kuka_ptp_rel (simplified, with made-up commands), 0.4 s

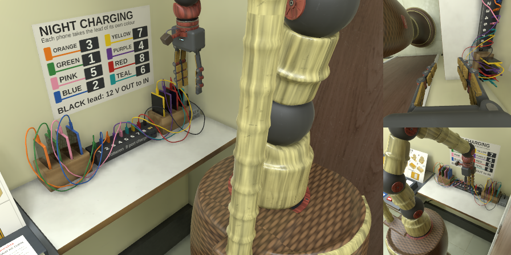R joints 18 -12 31 112 -5 47 75, 425 -147 292, 2 -7 -100, 100 0 2, 60. Torso joints 260. Base. Camera -239 533 695, 60 -62 -51, -72 -70 0

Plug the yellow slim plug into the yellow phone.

PTP_REL {A1 2.54, A2 -2.15, A3 0.01, A4 2.56, A5 3.23, A6 0.49, A7 -4.92}
